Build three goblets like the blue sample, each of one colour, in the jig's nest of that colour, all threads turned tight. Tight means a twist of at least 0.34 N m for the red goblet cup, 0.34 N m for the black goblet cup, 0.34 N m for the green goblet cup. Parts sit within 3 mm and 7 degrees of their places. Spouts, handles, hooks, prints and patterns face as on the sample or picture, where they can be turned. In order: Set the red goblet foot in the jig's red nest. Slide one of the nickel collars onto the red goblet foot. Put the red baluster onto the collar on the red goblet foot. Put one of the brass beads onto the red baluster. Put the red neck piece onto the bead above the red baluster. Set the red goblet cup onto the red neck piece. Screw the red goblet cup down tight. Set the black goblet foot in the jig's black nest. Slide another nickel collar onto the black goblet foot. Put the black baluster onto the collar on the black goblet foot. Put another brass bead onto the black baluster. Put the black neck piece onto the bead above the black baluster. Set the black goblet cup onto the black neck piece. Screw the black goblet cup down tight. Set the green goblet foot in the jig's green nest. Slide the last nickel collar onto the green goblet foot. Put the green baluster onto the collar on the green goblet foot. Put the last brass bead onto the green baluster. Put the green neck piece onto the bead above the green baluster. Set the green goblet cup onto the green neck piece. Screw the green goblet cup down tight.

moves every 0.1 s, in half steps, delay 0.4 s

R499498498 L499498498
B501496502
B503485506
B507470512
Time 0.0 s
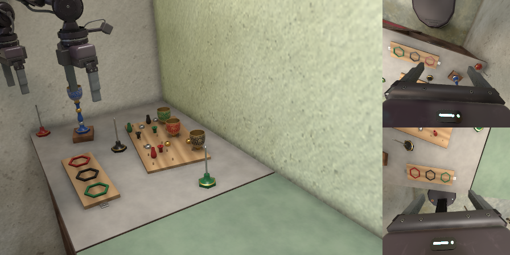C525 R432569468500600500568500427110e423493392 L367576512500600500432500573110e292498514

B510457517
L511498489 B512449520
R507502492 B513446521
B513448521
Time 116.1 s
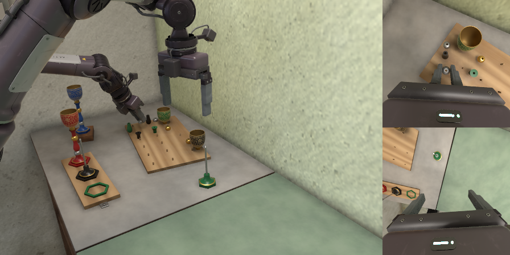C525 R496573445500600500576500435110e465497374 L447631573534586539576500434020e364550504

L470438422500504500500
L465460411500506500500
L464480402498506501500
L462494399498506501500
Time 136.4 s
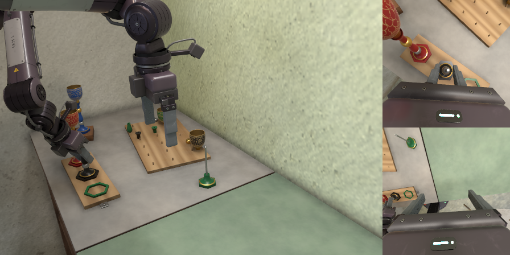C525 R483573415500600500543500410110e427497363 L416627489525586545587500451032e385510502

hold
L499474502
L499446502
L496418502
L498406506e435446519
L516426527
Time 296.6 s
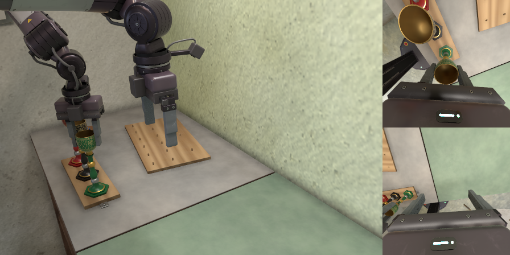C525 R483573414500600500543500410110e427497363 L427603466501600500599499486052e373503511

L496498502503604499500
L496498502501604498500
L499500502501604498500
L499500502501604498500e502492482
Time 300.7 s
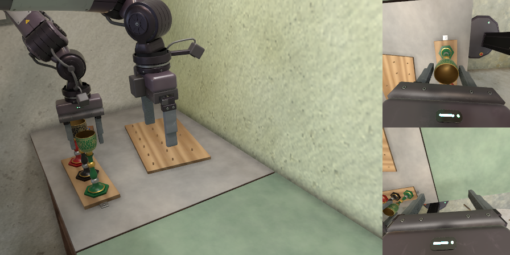C525 R483573415500600500543500410110e427497363 L427603467500600500411500455062e371498507

L497498501500400500500
L497500501500400500500
L497500501500400500500e511520512
L497498501500400500500
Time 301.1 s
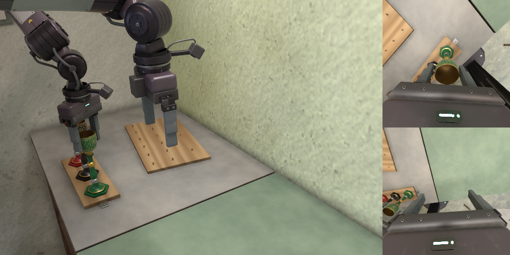C525 R483573415500600500543500410110e427497363 L427603467500600500458500409062e373503511

L497498501500400500500
L496500499500400500500
L497500501500402500500e508518506
L497498501500402500500e502498494
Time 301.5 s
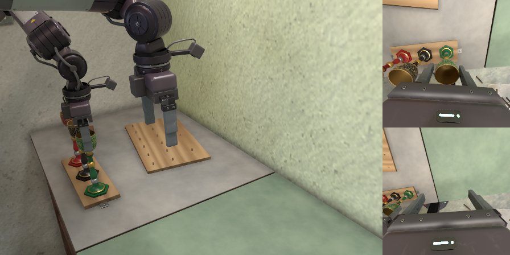C525 R483573415500600500543500410110e427497363 L427603467500600500542500409062e375508515

L497498501500400500500
L496498499500402500500e502500497
L497500501500418500500e500492493
L497500501500438500500
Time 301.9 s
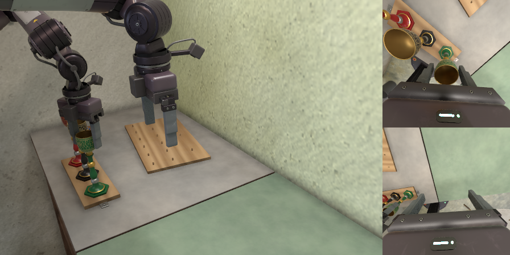C525 R483573415500600500543500410110e427497363 L427603467500600500589500454062e377513518

L497500501500464500500
L497498501
hold
hold
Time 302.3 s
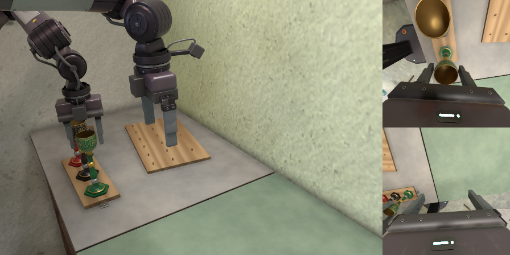C525 R483573415500600500543500410110e427497363 L427603467500600500596500529062e376511517

L497500501500500500484
L497500501
hold
hold
hold
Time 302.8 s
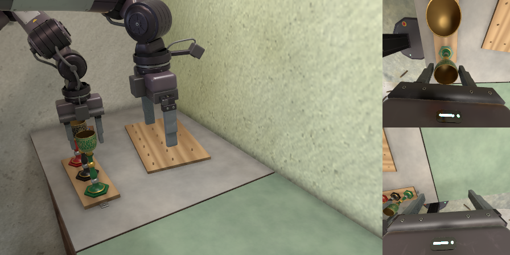C525 R483573415500600500543500410110e427497363 L427603467500600500592500539062e377512518

hold
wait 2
L497498501500506500500
L497498501500530500500
L497498501500558500500e497484491
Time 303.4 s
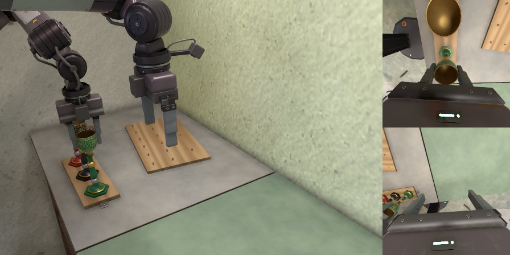C525 R483573415500600500543500410110e427497363 L427603467500600500592500539051e377512518

L497498501500582500500
L497498501500594500500
L497498501500600500500e494480484
L497498501500602500500
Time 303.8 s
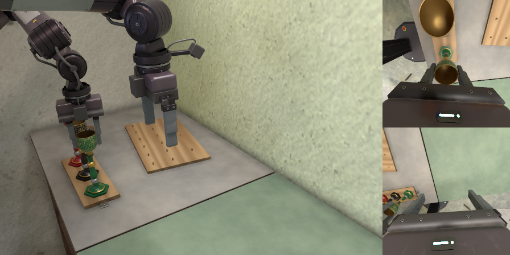C525 R483573415500600500543500410110e427497363 L427603467500600500597500524051e376512517

L497498501500600500500
L497498501501600498500e494478479
L496498502501600498500
L496498502501600498500
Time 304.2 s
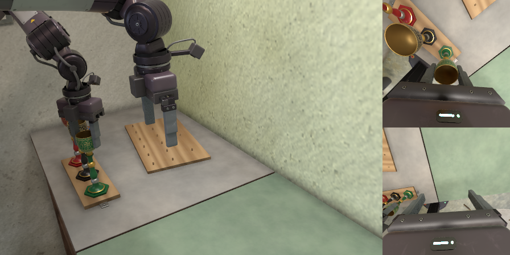C525 R483573415500600500543500410110e427497363 L427603466500600499588500453051e375507515

L496498502503602499500e493478474
L497498501503602499500
L496498502503602499500
L496498502503600499500e496478471
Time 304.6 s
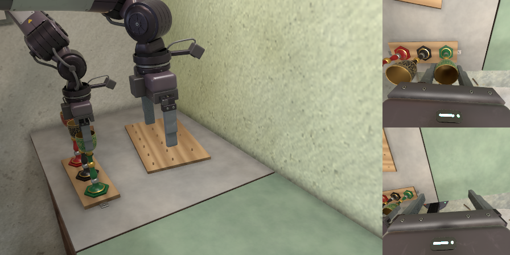C525 R483573415500600500543500410110e427497363 L427603466500600499540499408051e373503511

L496498502501584498500
L496498502501564498500
L499498502501556498500
L499498502500554500500
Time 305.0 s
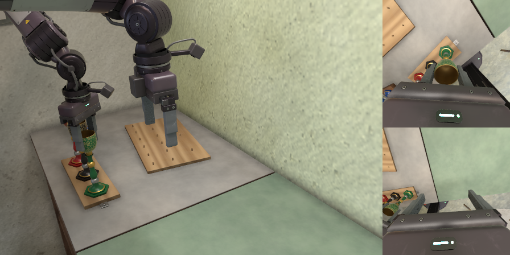C525 R483573414500600500543500410110e427497363 L427603466500600499458499409051e371498507

L497498501500536500500
hold
L497500501500506500493
hold
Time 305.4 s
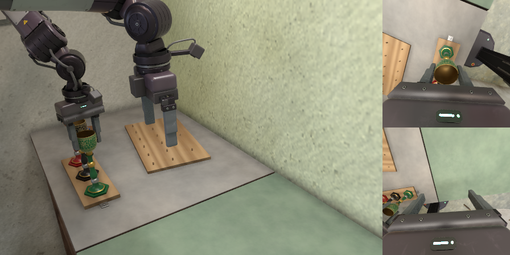C525 R483573415500600500543500410110e427497363 L427603467500600500425500434053e370495503

hold
hold
hold
hold
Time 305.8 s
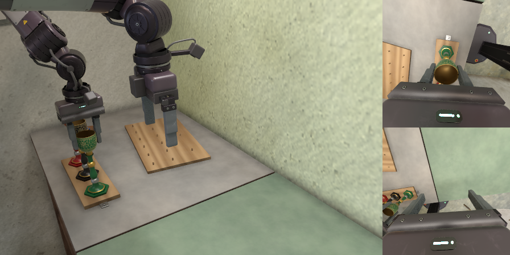C525 R483573415500600500543500410110e427497363 L427603467500600500416500446052e369494502

hold
L497500501500524500500e499494487
L497500501500544500500
L497500501499546497504e502500497
L497500501498536499500e506508509
L497498501500520500504
L497498501
hold
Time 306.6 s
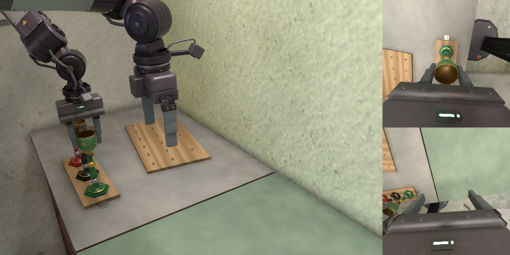C525 R483573415500600500543500410110e427497363 L427603467499600500409500459052e369493500

hold
hold
hold
L497498501500506500520
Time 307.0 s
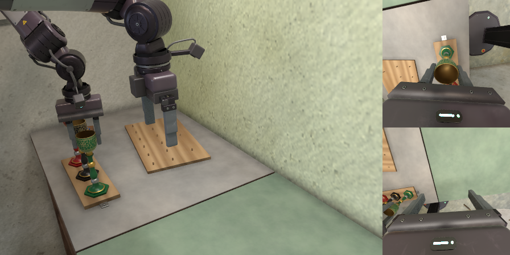C525 R483573415500600500543500410110e427497363 L427603467500600500404500473051e369494501

hold
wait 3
L497500501
hold
hold
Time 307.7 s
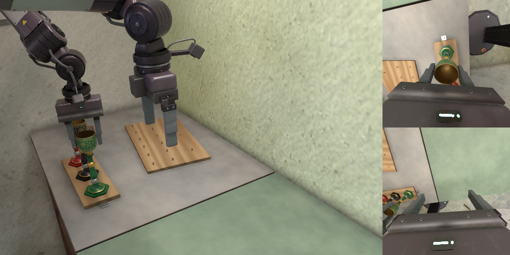C525 R483573415500600500543500410110e427497363 L427603466500600500403500475063e369494501

hold
L497474501
L498448503498496499500
L499426516497482498500
L498420532496464499500e465498539
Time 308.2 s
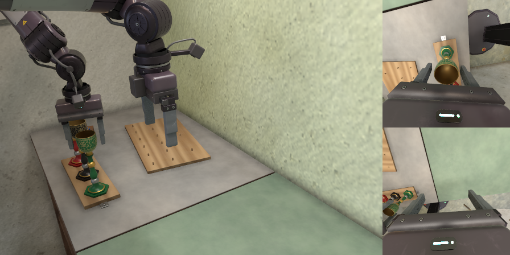C525 R483573415500600500543500410110e427497363 L427603466500600500403500476071e369493501

L504432548492442497500e471510555
L507452562492426494500
L506460567493422493500
L508460568493422493500e472526556
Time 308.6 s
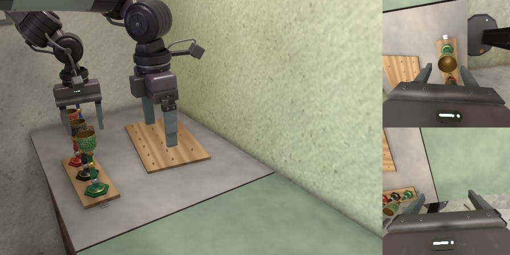C525 R483573414500600500543500410110e427497363 L428591469501600499406500467071e363490502

L507460565494422491500
L506464564497426491500
L506468552498440492500
L504476537499456494500
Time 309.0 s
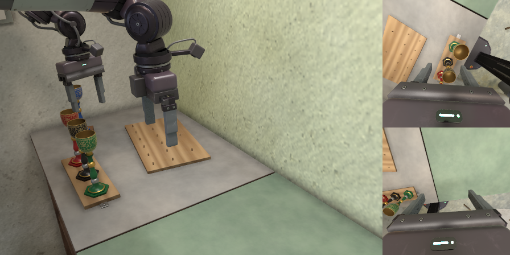C525 R484573415500600500543500410110e427497363 L429580482507600494437500422071e355493514

L502488518499476497500
L499496504
hold
hold
